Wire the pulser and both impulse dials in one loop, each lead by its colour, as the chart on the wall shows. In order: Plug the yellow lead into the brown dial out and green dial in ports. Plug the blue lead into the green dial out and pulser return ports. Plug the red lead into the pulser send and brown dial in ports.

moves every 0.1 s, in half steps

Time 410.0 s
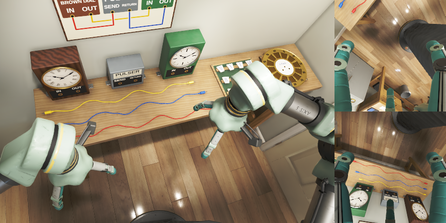C563 R557644310500600500401500489142t500418647i571541647m429541647e621606287 L468651277500600500599500511142t500582647i571459647m429459647e417620239

R503498497t500501500i499500500m501500500 L503498497t500499500i499501500m501501500
Rt500505500i496498500m504498500 L503498497500472500500t500495500i496503500m504503500
L503498497500430500500i496503500m504502500
Rt500504500i496498500m504498500 L502496499500392500500t500495500i496502500m504502500e502502507
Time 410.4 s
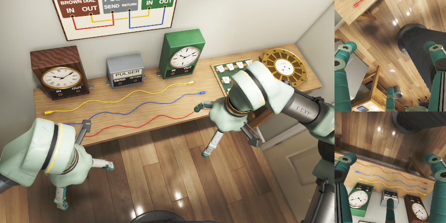C563 R557644310500600500401500489139t500423647i567539647m433539647e621606287 L468651277500600500595500531139t500577647i567462647m433461647e417621239

Rt500503500i497498500m503498500 L502496499500370500500t500496500i496502500m504502500
Rt500503500i497498500m503498500 L502496499500364500500i496502500m504502500e503498503
Rt500503500i497498500m503498500 L503498497500362500500t500497500i496502500m504502500
Rt500503500i497498500m503498500 L503498497499360502500t500497500i496502500m504502500e501500502
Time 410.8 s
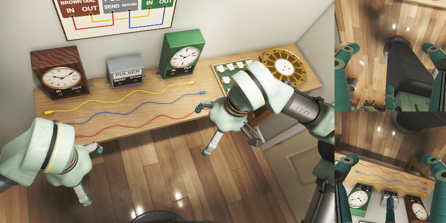C563 R557645310500600500401500489130t500427647i563536647m437536647e621606287 L467651277500600500547500588128t500573647i562464647m438464647e417621239

Rt500503500i497498500m503498500 L503498497499360502500i496502500m504502500
Rt500503500i497498500m503498500 L502498499499360502500t500497500i496502500m503502500e503496503
Rt500503500i497498500m503498500 L504498499500362500500t500497500i496502500m503502500
Rt500503500i497498500m503498500 L503496497500362500500t500497500i496502500m504502500e501500502
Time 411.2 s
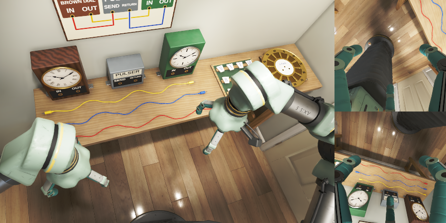C563 R557645310500600500401500489121t500431647i559534647m441534647e621606287 L467651277500600500471500596119t500569647i557467647m442466647e417621239

Rt500503500i497498500m503498500 L503496497500360500500t500497500i496502500m504502500e501498502
Rt500503500i497498500m503498500 L503496497500360500500t500497500i496502500m504502500
Rt500503500i497498500m503498500 L503498497500360500500t500497500i496502500m504502500e502496501
Rt500503500i497498500m503498500 L503498497500360500500t500496500i496502500m504502500
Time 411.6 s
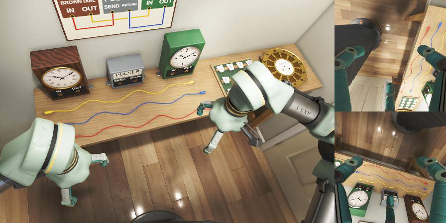C563 R557644310500600500401500489113t500435647i556532647m444532647e621606287 L468651277500600500412500547110t500565647i553469647m447469647e417621240

Rt500503500i497498500m503498500 L502498499500362500500t500496500i496502500m504502500e502498501
Rt500503500i497498500m503498500 L502484499500388500500t500496500i496503500m504503500
Rt500503500i497498500m503498500 L502464499500430500500t500496500i496503500m504503500
Rt500503500i497498500m503498500 L503458497t500496500i496503500m504503500e514464494
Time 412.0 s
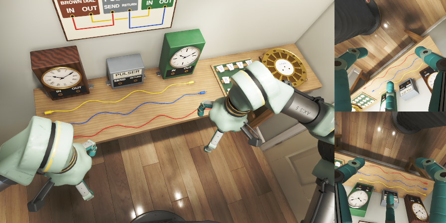C563 R557645310500600500401500489106t500438647i552530647m448530647e621606287 L467648277500600500400500491099t500560647i548472647m451472647e417620239

Rt500503500i496498500m504498500 L505468497t500496500i496502500m504502500
Rt500503500 Lt500496500i496502500m504502500
Rt500503500i496498500m504498500 L503494497t500496500i496502500m504502500
Rt500503500i496498500m504498500 Lt500496500i496502500m504502500
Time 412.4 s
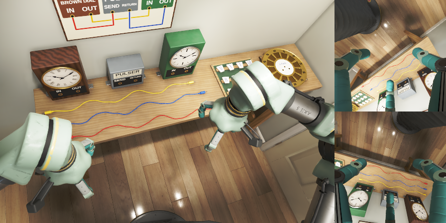C563 R557644310500600500401500489097t500442647i548528647m452528647e621606287 L468645277500600500401500489089t500555647i544475647m455474647e418616238

Rt500503500i496498500m504498500 Lt500496500i496503500m504502500
Rt500503500i496498500m504498500 Lt500497500i496503500m504503500
Rt500504500i496498500m504498500 L503496497t500496500i496503500m504503500
R504496495i496498500m504498500 L505494495t500496500i496502500m504503500
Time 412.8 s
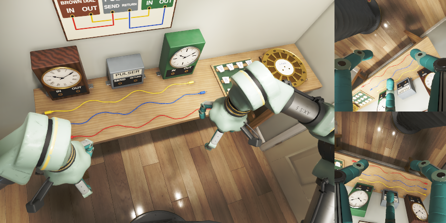C563 R557645310500600500401500489088t500446647i544525647m456525647e621606287 L467645277500600500401500489079t500551647i540478647m460477647e418616238

R505496495t500503500i496498500m504498500 Lt500495500i495502500m504502500
R505496495t500503500i496498500m504498500 Lt500495500i495502500m505502500
Rt500504500i496497500m504497500 Lt500495500i495503500m505502500
Rt500504500i496497500m504497500 Lt500495500i496503500m505503500
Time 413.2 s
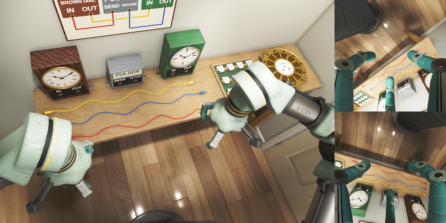C563 R557644309500600500401500489078t500450647i539523647m461523647e621606287 L468645277500600500401500489068t500545647i534480647m465480647e418616238

Rt500505500i496497500m504497500 Lt500495500i495503500m504503500
Rt500505500i495498500m505498500 Lt500495500i495503500m505503500
Rt500505500i495498500m505498500 Lt500495500i495503500m505503500
Rt500505500i495497500m505497500 Lt500495500i495503500m505503500
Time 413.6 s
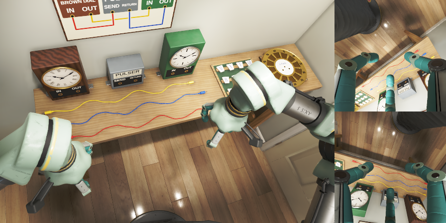C563 R557644309500600500401500489068t500455647i535520647m465520647e621606287 L468645277500600500401500489056t500540647i529483647m470483647e418616238

Rt500505500i495497500m505497500 Lt500494500i495503500m505503500
Rt500505500i495497500m505497500 Lt500494500i495503500m505503500
Rt500506500i495497500m505497500 Lt500494500i495503500m505503500
Rt500506500i495497500m505497500 Lt500494500i495503500m505503500
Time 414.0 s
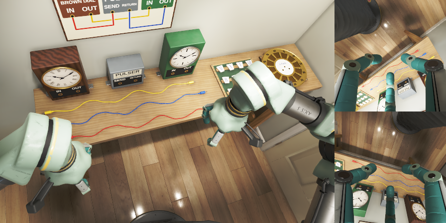C563 R557644309500600500401500489053t500462647i529517647m471517647e621605287 L468645277500600500401500489041t500531647i523487647m476486647e418616238

Rt500506500i495497500m505497500 Lt500494500i495503500m505503500
Rt500506500i495497500m505497500 Lt500494500i495503500m505503500
Rt500506500i495497500m505497500 Lt500494500i495503500m505503500
Rt500506500i495497500m505497500 Lt500494500i495503500m505503500
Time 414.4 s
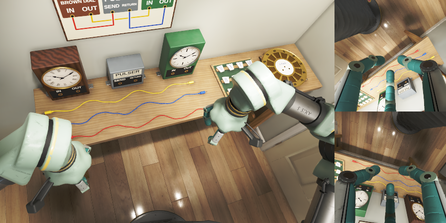C563 R557644309500600500401500489040t500470647i523513647m477513647e621606287 L468645277500600500401500489027t500524647i517490647m482490647e418616238

Rt500506500i495497500m505497500 Lt500494500i495503500m505503500
Rt500506500i495497500m505497500 Lt500494500i495503500m505503500
Rt500506500i495497500m505497500 Lt500494500i495503500m505503500
Rt500506500i495497500m505497500 Lt500494500i495503500m505503500
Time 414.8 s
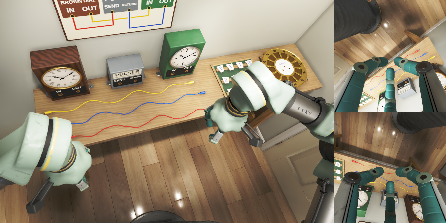C563 R557644309500600500401500489026t500477647i517510647m483510647e621606287 L468645277500600500401500489014t500517647i512493647m487493647e418616238

Rt500506500i495497500m505497500 Lt500494500i495503500m505503500
Rt500506500i495497500m506497500 Lt500494500i494503500m505503500
Rt500506499i494497499m506497499 Lt500494499i494503499m506503499
Rt500506499i494497499m506497499 Lt500494499m506503499
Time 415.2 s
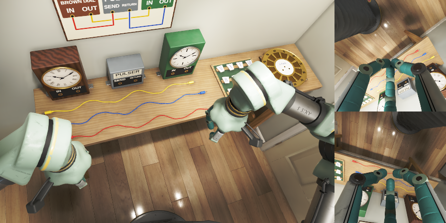C563 R557644309500600500401500489012t500485647i511507647m489507647e621606287 L468645277500600500401500489001t500509647i506496647m493496647e418616238

Rt500505500i495497500m505497500 Lt500495500i497502499
Rt500504500i496497500m504497500 Lt500495500
Rt500504500i496497500m504497500 Lt500496498i493504496m506504496
Rt500505500i496497499m504497499 Lt500496497i492505496m508505496 B501500501
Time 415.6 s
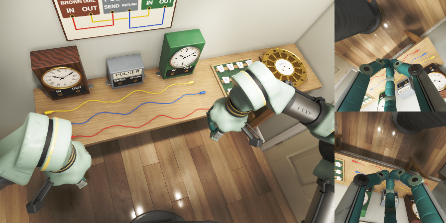C563 R557644309500600500401500489001t500490646i507504647m493504647e621606287 L468645277500600500401500489000t500508647i506496648m494496648e418616238

Rt500505500 Lt500496497 B507501505
Rt500505500m503499499 B517503512
Rt500503498i495498497m505497497 B528505519
Rt500504497i493496496m508496496 B537507525
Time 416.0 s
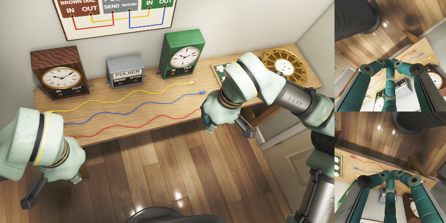C563 R551644316500600500401500486000t500492647i507504647m493504647e616606295 L463644281500600500401500485000t500508647i506497648m494497648e415616240

Ri492496496 B544508530
Ri493496497 Li493504496m507504496 B548509533
B549509534
Li494504496m506504496 B548509533
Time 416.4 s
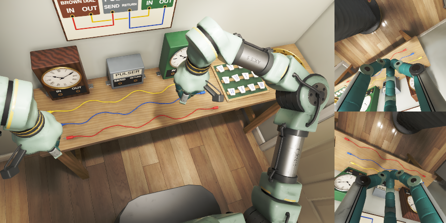C563 R533645337500600499403500476000t500492647i506503648m494503647e601606320 L449645294500600499403500476000t500508647i506497648m494497648e406616247

B544508531
Rm507496496 B537507526
L505496494 B529505520
Ri494497496m506496496 B519503513
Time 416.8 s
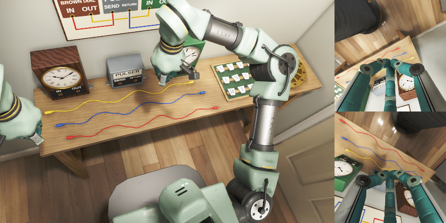C563 R519644350500600500405500470000t500492647i506503648m494503647e587605339 L438645300501600500405501469000t500508647i506497647m494497647e398616250

hold
hold
Rm506497497 Lt500496498
hold
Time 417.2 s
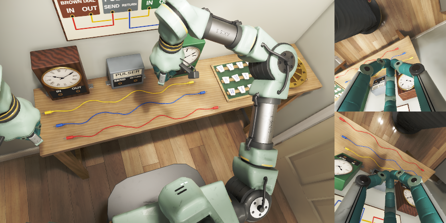C563 R519644349500600500405500469000t500492647i506503647m494503647e586605341 L438644299500600500405500469000t500508647i506497647m494497647e397616251

hold
hold
Li495503497m505503497
Ri495497497
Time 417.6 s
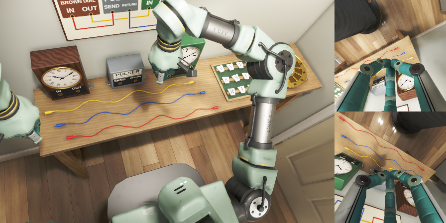C563 R518645351500600500405500469000t500492647i506503647m494503647e585606341 L437645300501600499405500468000t500508647i506497647m494497647e397616251

hold
hold
hold
hold
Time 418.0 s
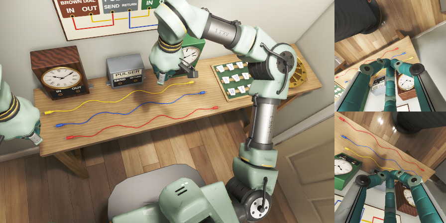C563 R519644350500600500405500469000t500492647i507503647m494503647e585605341 L438645299500600500405500469000t500508647i506497647m494497647e397616251

Rm505496497
hold
R504502497 L504500497
R505508496e497512501 L505508496e501510503
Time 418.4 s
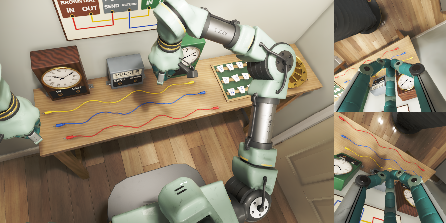C563 R518645350500600500405500469000t500492647i506503647m494503647e585606341 L438645300500600500405500468000t500508647i506497647m494497647e397616251

R505516496m505497497e497522501 L505516496e501520503
R504528497e497532501 L504528497e503532504
R503536499e496542500 L503536499e503540504
R503546499e496550500 L503544499e502548505
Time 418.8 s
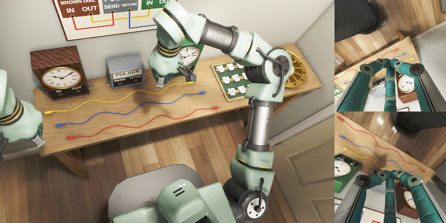C563 R518650350500600500405500469000t500492647i506503647m494503647e585610341 L438650300500600500405500468000t500508647i506497647m494497647e397620251

R503554499e497556501 L503554499e500556504
R504562497e498562504 L503560499e497562505
R504564497e499564506 L504562497e497562505
R504558497e498560504 L504558497e498558504
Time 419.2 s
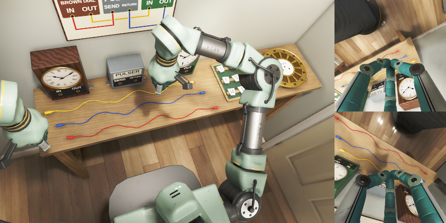C563 R518660350500600500405500469000t500492647i506503647m494503647e586619342 L438661300500600500405500468000t500508647i506497647m494497647e397630251

R503552499e496556503 L504552497e501554503
R504550497e497554501 L503550499e501554503
R504550497e497554501 L504550497e500554504
R502548496e497554501 L503548499e502552505
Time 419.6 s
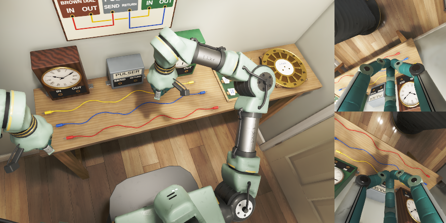C563 R519669350500600500405500469000t500492647i506503647m494503647e586628342 L438669300500600500405500468000t500508647i506497647m494497647e397639251

R503550499e497554501 L504550497e500554504
R503550499e497554501 L503548499t500496498e501552503
R503550499i495497497e497554501 L504548497e501552503
R504552497e497554501 L503550499e501554503
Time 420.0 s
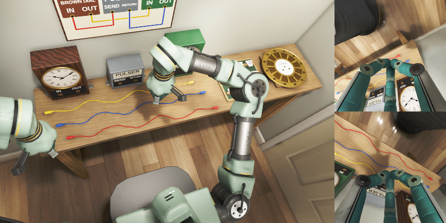C563 R518677350500600500405500469000t500492647i506503647m494503647e586637342 L438678300500600500405500468000t500508647i506497647m494497647e397648251

R504550497e497554501 L504552497e501554503
R504550497e497554501 L503552499e501554503
R503550499e497554501 L503550499e501552503
R501550498e497554501 L503548499e501552503
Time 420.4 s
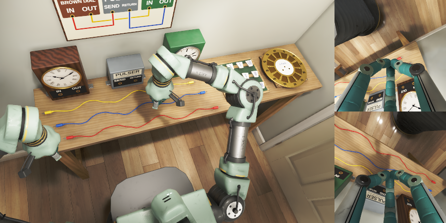C563 R519686350500600500405500469000t500492647i506503647m494503647e586646342 L438687300500600500405500468000t500508647i506497647m494497647e397656251

R501554498e496556503 L504552497e500554504
R502548496e497554501 L504548497e500552504
R504548497i496497497e497554501 L504548497e501552503
R504550497e497554501 L503550499e501554503
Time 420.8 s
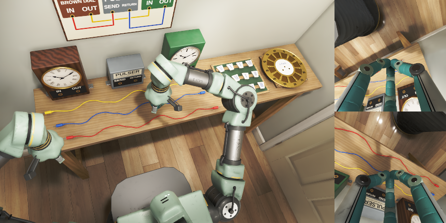C563 R518695350500600500405500469000t500492647i507503647m494503647e586654342 L438695300500600500405500468000t500508647i506497647m494497647e397665251

R503552499e497556501 L503550499t500497498m504503497e501554503
R503554499e497556501 L503552499e500556504
R503552499m504497497e497556501 L503550499e501554503
R504552497e497556501 L503552499e501556503
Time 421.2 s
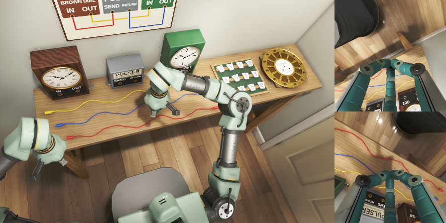C563 R518704350500600500405500469000t500492647i507503647m494503647e586663342 L438704300500600500405500468000t500509647i506497647m493497647e397674251

R504554497e499558502 L504554497m505503497e501558503
R504554497e497558501 L504554497e501558503
R503556499e497560501 L502556496e501560503
R501558498e496562503 L501558498e501560503
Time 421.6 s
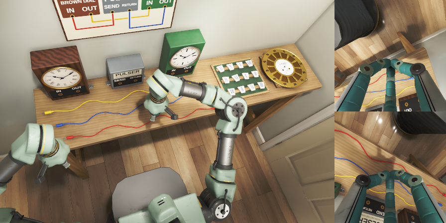C563 R519713350500600500405500469000t500492647i507503647m494503647e586673342 L438714300500600500405500468000t500509647i506497647m493497647e397683251

R501556498e497560501 L501556498e501560503
R501556498e497560501 L503556499e500560504
R503556499e497558501 L503554499e500558504
R503554499e499558502 L503552499e501556503
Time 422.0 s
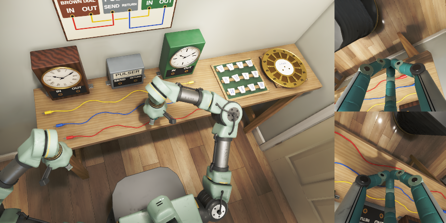C563 R518723350500600500405500469000t500492647i507503647m494503647e585682342 L438723300500600500405500468000t500509647i506497647m493497647e397693251

R503548499e498554499 L503548499i496502497e503552504
R504542497e497550496 L503540499e504546502
R504532497e496540495 L503532499e505538503
R504522497t500503498e496530498 L503522499e504526502
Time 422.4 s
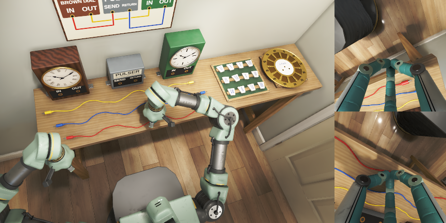C563 R519730350500600500405500469000t500492647i507503647m494503647e585690341 L438730300500600500405500469000t500509647i507497647m493497647e397701251

R503512499 Le501516503
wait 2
R501500498
hold
Lt500496498i495503497
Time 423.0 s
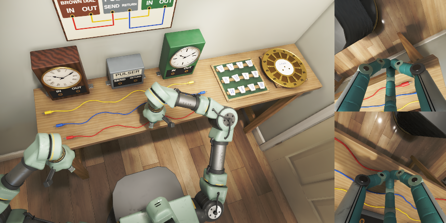C563 R518731350500600500405500469000t500491646i507503647m494503647e585692341 L438731300500600500405500468000t500509647i507497647m493497647e397703251

hold
E496496
E478478
E452451
Ri495497497 E431431
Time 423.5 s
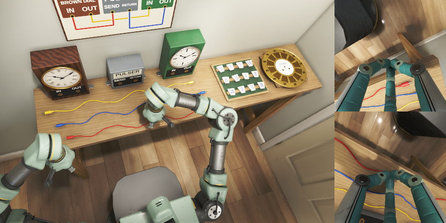C563 R518731350500600500405500469000t500491646i507503647m494503647e585692341 L438731300500600500405500468000t500509647i506497647m493497647e397703251

E430430
E450450
hold
hold
